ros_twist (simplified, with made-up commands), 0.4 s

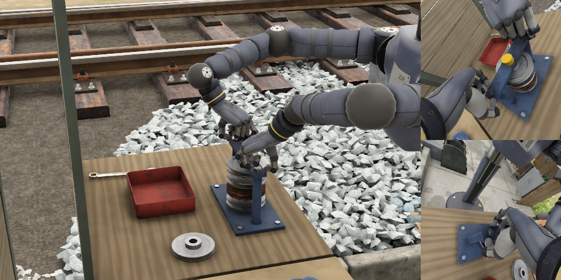R 530 -102 166, 0 -1 -100, -92 40 0, 19, tips 18 23 106, 18 71 108, 6 44 71, -10 40 61, -22 39 56. L 498 83 165, -1 1 -100, -92 39 1, 19, tips 17 -23 106, 17 -70 108, 6 -44 71, -10 -40 62, -22 -40 56. Base. Camera 714 1505 929, -6 -90 -42, -100 7 -1

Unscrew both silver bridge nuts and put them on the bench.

right_twist: {linear: {x: 0.004, y: 0.000, z: 0.001}, angular: {x: 0.00, y: 0.02, z: -1.18}}
right_gripper: {position: 0.019}
right_thumb: {thumb_x: 0.000, thumb_y: 0.000, thumb_z: 0.000}
right_index: {index_x: 0.000, index_y: 0.000, index_z: 0.000}
right_middle: {middle_x: 0.000, middle_y: 0.000, middle_z: 0.003}
right_ring: {ring_x: 0.000, ring_y: 0.001, ring_z: 0.003}
right_little: {little_x: 0.002, little_y: 0.000, little_z: 0.005}
left_twist: {linear: {x: 0.001, y: -0.004, z: -0.001}, angular: {x: -0.02, y: 0.00, z: -1.19}}
left_gripper: {position: 0.019}
left_thumb: {thumb_x: 0.000, thumb_y: 0.000, thumb_z: 0.000}
left_index: {index_x: 0.000, index_y: 0.000, index_z: 0.000}
left_middle: {middle_x: 0.000, middle_y: 0.000, middle_z: 0.000}
left_ring: {ring_x: 0.001, ring_y: 0.001, ring_z: 0.006}
left_little: {little_x: -0.001, little_y: 0.000, little_z: 0.005}
cmd_vel: {linear: {x: 0.000, y: 0.000}, angular: {z: 0.000}}
